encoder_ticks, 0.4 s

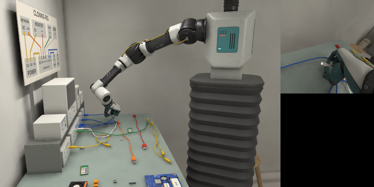R joints -38 70 57 -115 83 -1, -7 -667 36, -18 -36 -92, -94 35 5, 2, tips 18 34 106, 19 57 108, 6 45 63, -10 43 57, -22 42 51. Torso joints 446. Base. Camera 1146 54 470, -89 -40 -21, -41 91 0
1619,2841,2697,740,2996,2042,2,18,34,106,19,57,108,6,45,63,-10,43,57,-22,42,51,446,0,0,2048

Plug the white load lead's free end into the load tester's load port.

1706,2818,2703,657,3045,2028,0,18,39,104,20,52,105,6,45,63,-11,42,56,-21,41,51,446,-2,-1,2021
